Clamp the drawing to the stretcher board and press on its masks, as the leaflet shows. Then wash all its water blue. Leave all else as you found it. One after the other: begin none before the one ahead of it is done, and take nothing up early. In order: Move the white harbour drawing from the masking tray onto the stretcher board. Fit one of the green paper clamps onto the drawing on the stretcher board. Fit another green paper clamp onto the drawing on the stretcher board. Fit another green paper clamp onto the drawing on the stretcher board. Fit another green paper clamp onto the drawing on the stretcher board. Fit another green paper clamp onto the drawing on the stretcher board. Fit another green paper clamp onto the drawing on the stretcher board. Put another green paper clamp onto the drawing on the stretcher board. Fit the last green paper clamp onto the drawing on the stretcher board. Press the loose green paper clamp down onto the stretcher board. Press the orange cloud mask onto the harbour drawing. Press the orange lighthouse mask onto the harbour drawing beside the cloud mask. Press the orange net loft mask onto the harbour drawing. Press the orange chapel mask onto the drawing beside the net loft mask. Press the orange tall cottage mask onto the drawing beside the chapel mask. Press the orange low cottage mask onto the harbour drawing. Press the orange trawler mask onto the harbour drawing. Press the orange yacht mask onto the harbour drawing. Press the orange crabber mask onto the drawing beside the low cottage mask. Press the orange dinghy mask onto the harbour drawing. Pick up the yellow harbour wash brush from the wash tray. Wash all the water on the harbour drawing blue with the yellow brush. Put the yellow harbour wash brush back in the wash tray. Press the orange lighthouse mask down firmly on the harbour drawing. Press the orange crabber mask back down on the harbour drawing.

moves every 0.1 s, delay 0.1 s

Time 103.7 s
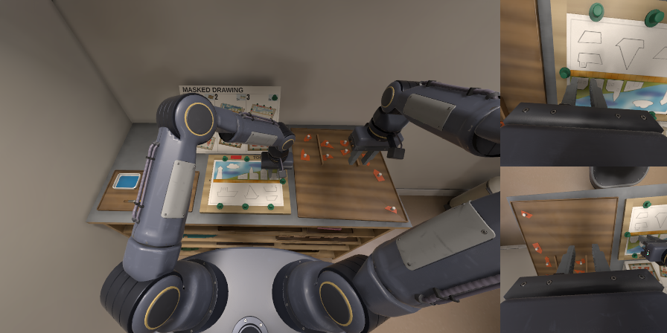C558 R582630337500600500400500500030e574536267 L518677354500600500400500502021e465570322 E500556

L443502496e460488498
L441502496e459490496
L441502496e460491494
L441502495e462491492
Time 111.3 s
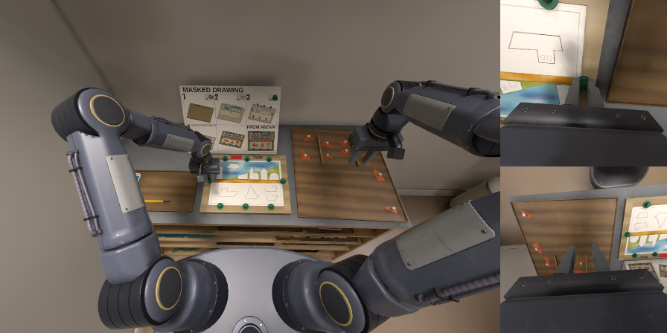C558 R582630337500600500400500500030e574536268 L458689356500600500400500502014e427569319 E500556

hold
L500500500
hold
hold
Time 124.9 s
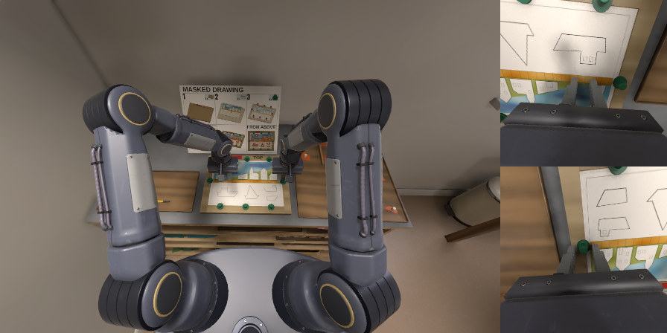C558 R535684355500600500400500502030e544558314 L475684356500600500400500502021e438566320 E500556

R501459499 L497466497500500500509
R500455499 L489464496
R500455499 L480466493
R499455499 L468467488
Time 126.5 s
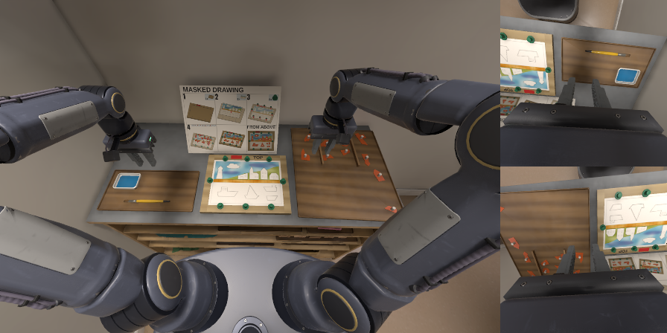C558 R558628346500600500400500501030e565536277 L419631338500600500400500500030e416539268 E500556

R550502480500499500500
R544501482
R534501485 L500500499
R519500491
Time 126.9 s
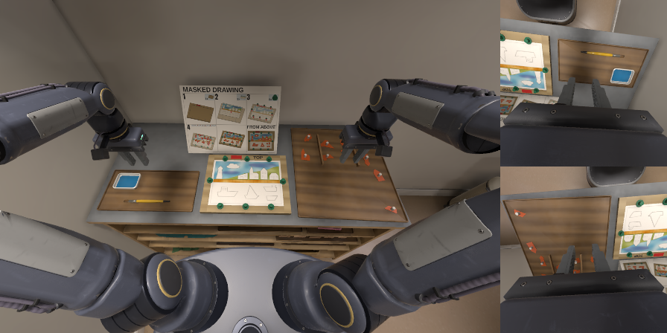C558 R578629338499600500400499500030e573535269 L416629337500600500400500500030e417538265 E500556

R506499497
R501499499
hold
hold
B498497506
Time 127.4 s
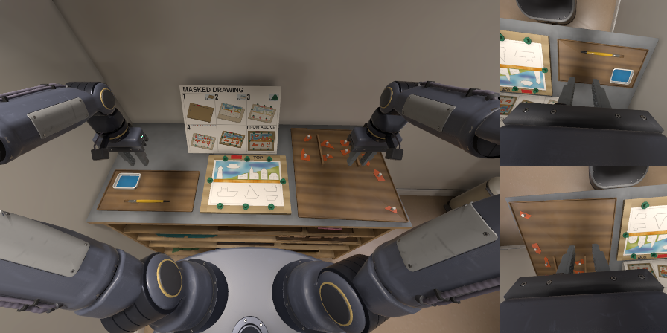C558 R581629337500600500400500500030e574535267 L416629337500600500400500500030e417539265 E500556

B495492516
B492486528
B489480539
B487475550
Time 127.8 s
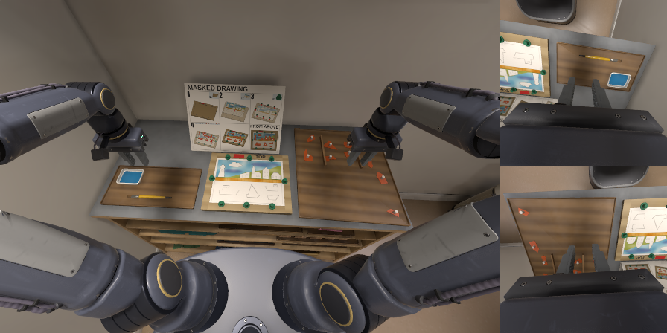C558 R581629337500600500400500500030e575535267 L416629337500600500400500500030e418538263 E500556

B484471559
B482467566
B481463571
B481461576
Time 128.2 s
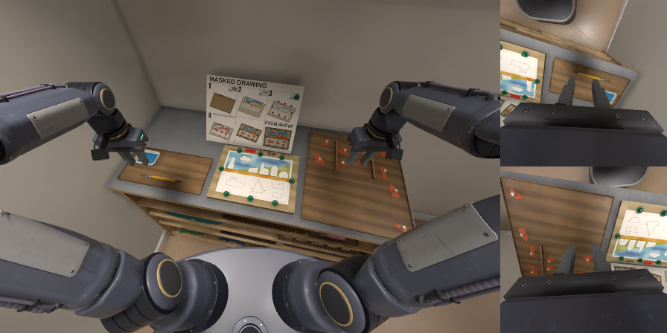C558 R581629337500600500400500500030e576535268 L416629337500600500400500500030e418538262 E500556

B480460579
B479459581
B479460579
B480462575
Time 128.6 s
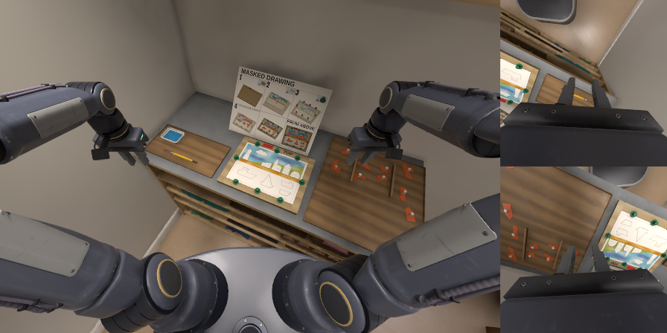C558 R581629337500600500400500500030e576535268 L416629337500600500400500500030e418539262 E500556

B482465569
B484469562
B485472556
B487477546
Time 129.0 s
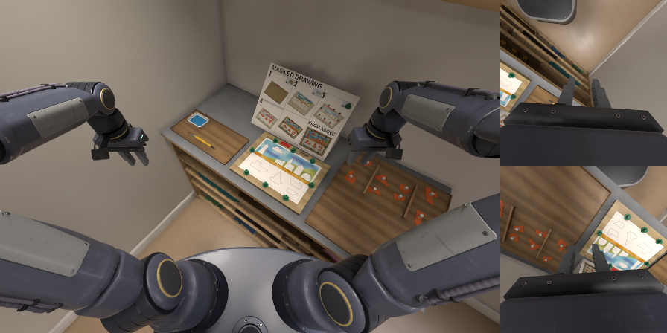C558 R581629337500600500400500500030e575535268 L416629337500600500400500500030e417539263 E500556

B490482536
B494488523
B497494511
hold
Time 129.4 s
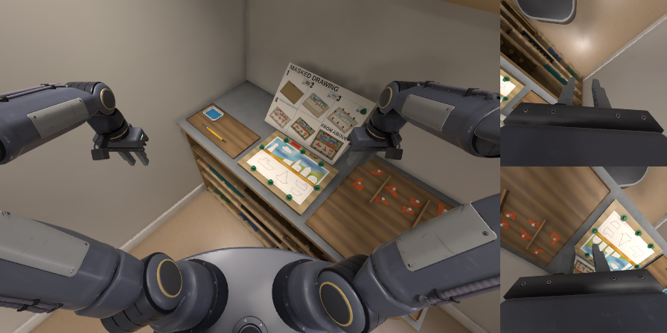C558 R581629337500600500400500500030e574535268 L416629337500600500400500500030e416539265 E500556

hold
hold
hold
R511508504500501500497
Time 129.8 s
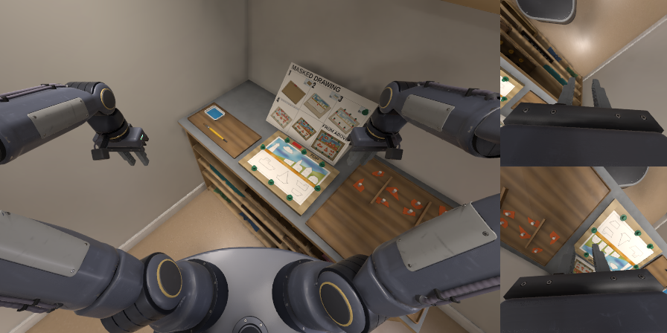C558 R581629337500600500400500500030e574535267 L416629337500600500400500500030e417539265 E500556

R522518510500501500497
R532527515500502500500
R537531517
R540533518501503500500
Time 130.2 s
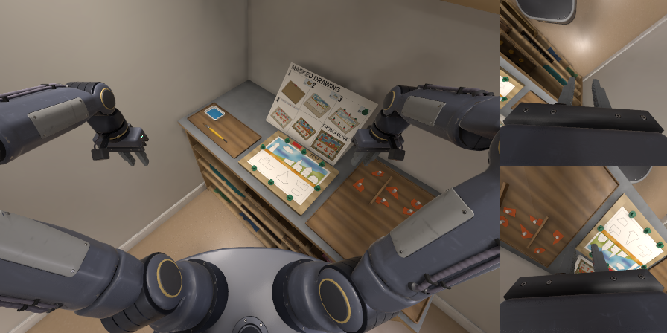C558 R591638342500600500400500502027e574539280 L416629337500600500400500500030e417539265 E500556

R540533518501503500500
R540533519500503499500
R540532519500502499500
R541533519501502500500
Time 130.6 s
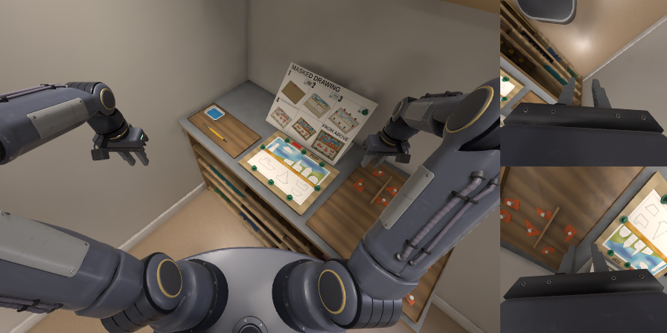C558 R606651349500600499400500506027e577546293 L416629337500600500400500500030e417539265 E500556

R539533518501503500500
R539533519501503500500
R539532519501502499500
R541533519501502499500
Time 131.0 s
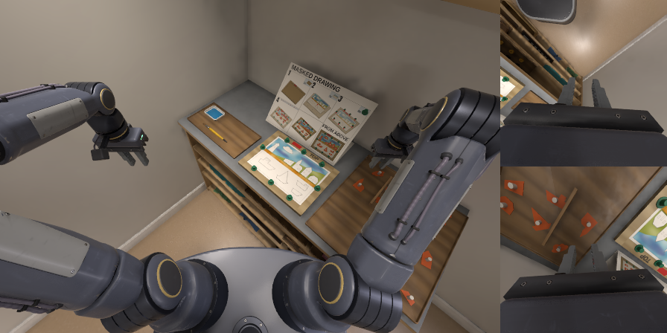C558 R623665357499600499400499510027e586561306 L416629337500600500400500500030e417538265 E500556

R538532519501503500500
R533527516
R526521513501502500500
R514511507
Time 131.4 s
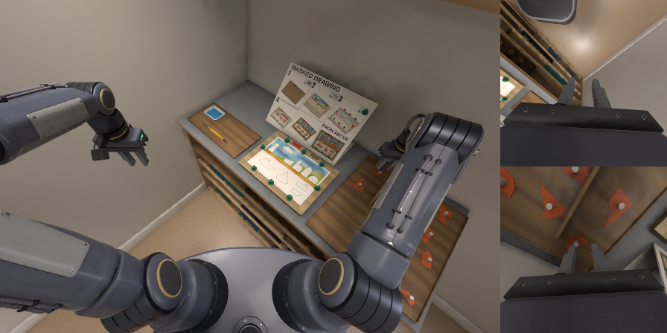C558 R640680366499600500401499513027e597584315 L416629337500600500400500500030e416538265 E500556

hold
hold
R499498499500500499500
hold
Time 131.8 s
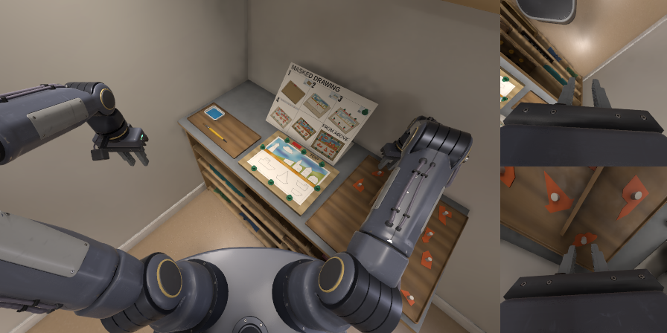C558 R643682367499600500401499514027e597586316 L416629337500600500400500500030e417538265 E500556

R500500499
R500507498
R499515498
R499518498
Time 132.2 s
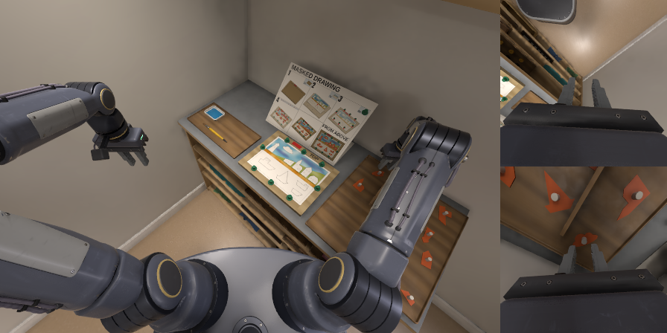C558 R643684367500600500401500514027e598587316 L416629337500600500400500500030e417538265 E500556

R499516498
R499514498
R499511499
R499506499
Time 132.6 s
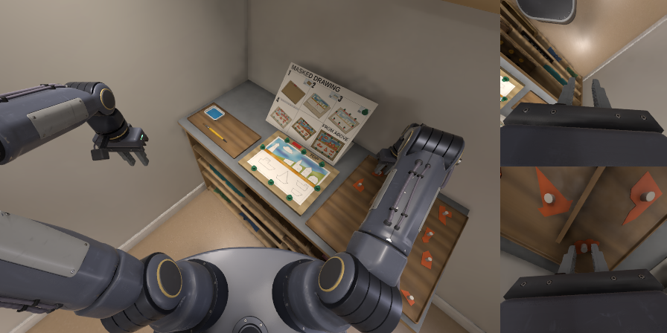C558 R643691366500600500401500514027e599591317 L416629337500600500400500500030e417538265 E500556

hold
hold
R500499499500500500473
hold
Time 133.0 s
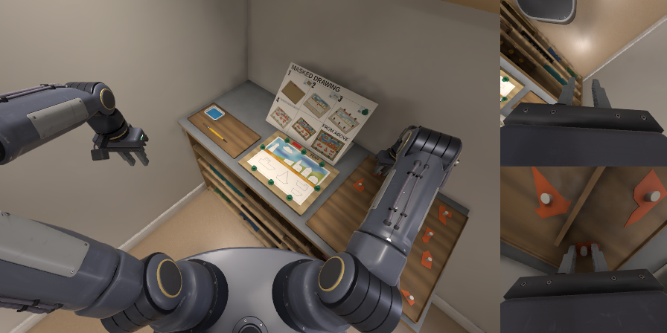C558 R643693366500600500401500514027e599591317 L416629337500600500400500500030e417538265 E500556

hold
hold
hold
hold
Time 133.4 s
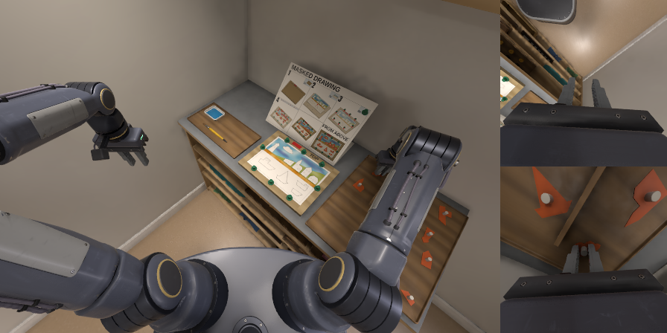C558 R643693366500600500401500514011e599592317 L416629337500600500400499500030e417538265 E500556

hold
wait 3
R500487500
R499475500500499500500
R492466501500496500500
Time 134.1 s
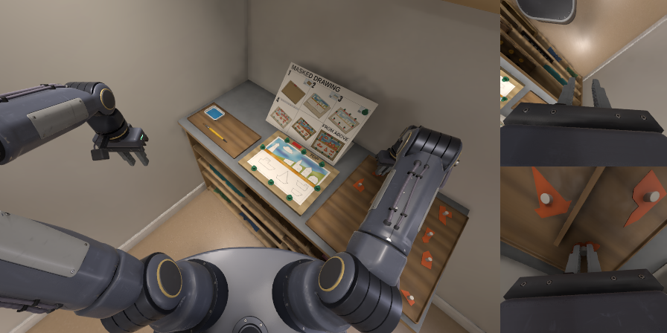C558 R643691366500600500401500514010e598591317 L416629336499600500400499500030e416538265 E500556

R484467504500491500500
R469478509500481500500
R456491514500471500500
R449498516500467500500
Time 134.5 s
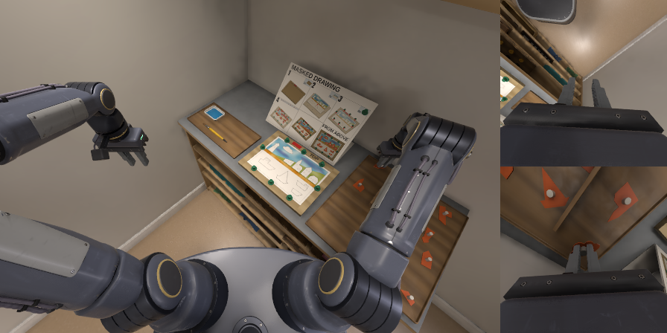C558 R636679369500600500400500499010e594581315 L416629337499600500400499500030e417538265 E500556

R448500515500467500500
R448501515500467500500e478493508
R448500516500466500500
R449500516500467500500
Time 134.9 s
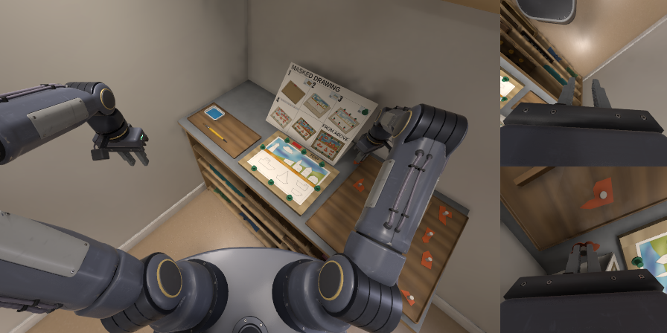C558 R612679377500600500415500447010e584575318 L416629337499600500400499500030e417538265 E500556

R449500515500467500500
R449501515500467500500
R448501516500466500500
R450500516500467500500
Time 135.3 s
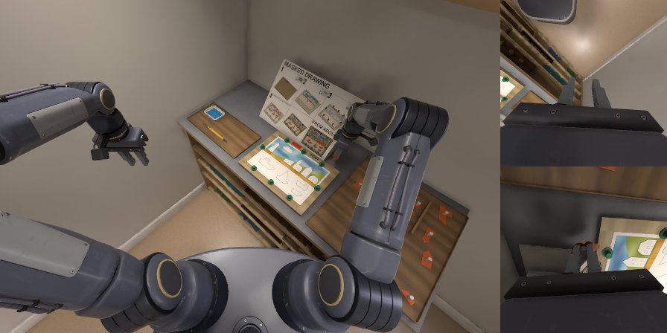C558 R592679383500600500446500416010e578575321 L416629337499600500400499500030e417538265 E500556

R449500516500468501500
R449500516500467501500
R449500515500467500500
R449500516501467500500
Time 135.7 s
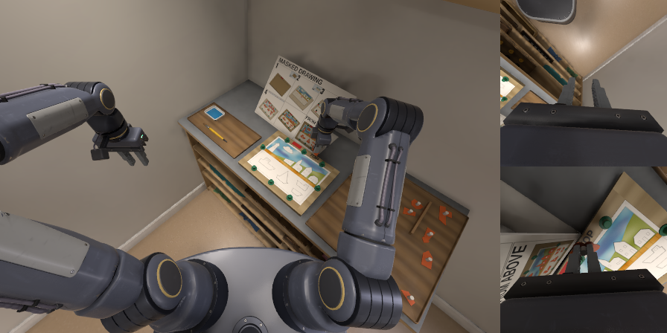C558 R571680390500600499492499400011e570577325 L416629336500600500400500500030e417538265 E500556

R450500515501468500500
R457500513501473500500
R467500509500479500500
R483500505500488501500
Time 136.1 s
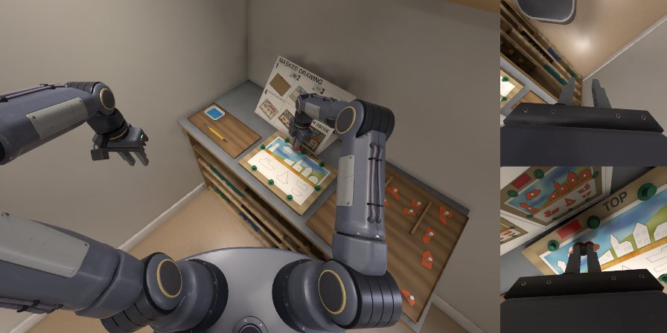C558 R550680397500600500538500407011e562582329 L416629336500600500400500500030e417538265 E500556

hold
hold
hold
R500508499500496500500
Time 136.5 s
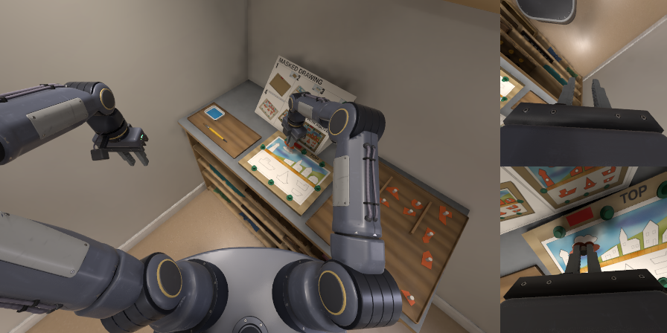C558 R546680398500600500547500412011e560584330 L416629336500600500400500500030e417538265 E500556

R500517499500492500500
R500519499
R500514499
R501509499
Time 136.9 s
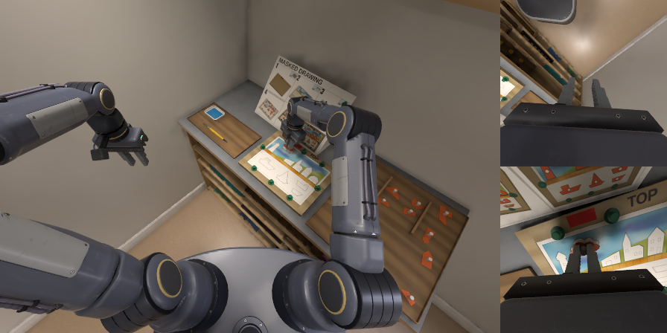C558 R545687398500600500554500416011e560589332 L416629336500600500400500500030e417538265 E500556

R501506499500500500510
R501504499500499500507
hold
hold
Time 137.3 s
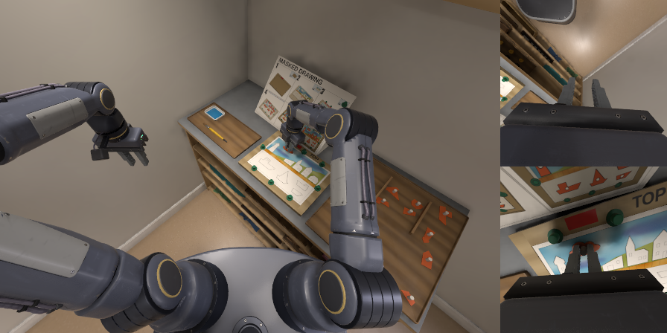C558 R546689398500600500554500416021e560590332 L416629336500600500400500500030e417538265 E500556

hold
hold
R500501498
R500502498
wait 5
R500501498
R500500498
R500499498
R500498499
hold
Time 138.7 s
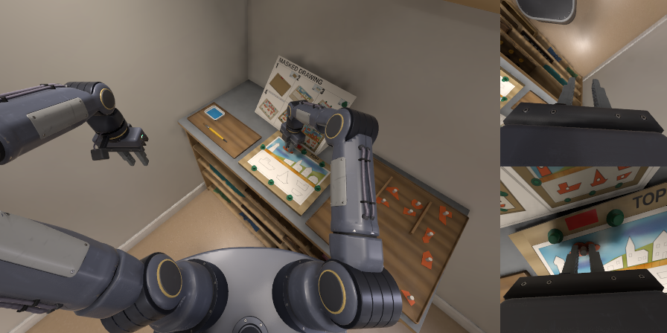C558 R546689398500600500554500416018e560590332 L416629336500600500400500500030e417538265 E500556

R500500499
R501502498
R501502498
R501502498
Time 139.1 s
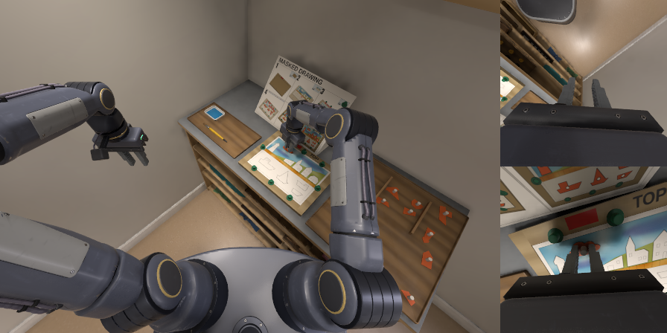C558 R546689398500600500554500416018e560590332 L416629336500600500400500500030e417538265 E500556

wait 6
R501501499
R501500499
hold
R501499499
R501496499
R501487499
R502478498500501499510
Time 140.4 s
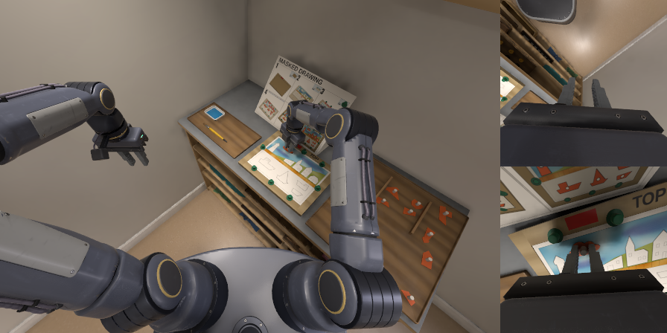C558 R546688398500600500554500416018e560589331 L416629336500600500400500500030e417538265 E500556

R509474491500502499500
R520477483500504500500
R532486474500507500500e519471484
R539496468500508500500e521474483
